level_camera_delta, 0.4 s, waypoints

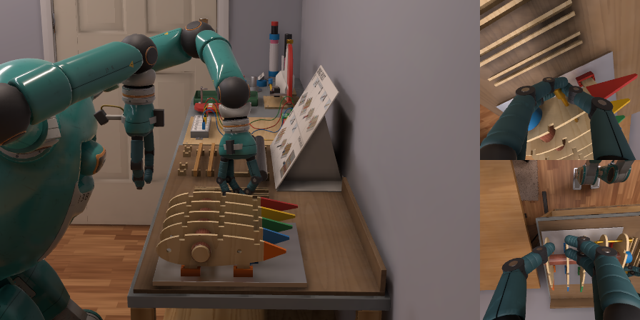R -183 427 1279, 0 100 0, 1 0 100, 15, tips 0 -17 146, 12 15 147, -12 15 146. L 9 548 1518, 9 98 -16, 88 -15 -46, 0, tips 0 10 145, 12 3 142, -12 -14 147. Base. Camera 628, 0 29 96, 100 -1 0

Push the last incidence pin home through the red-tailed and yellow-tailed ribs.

R500500500500500500500t500500500i500500500m500499500 L499500490t500483492i500506496m500524488 B500500500
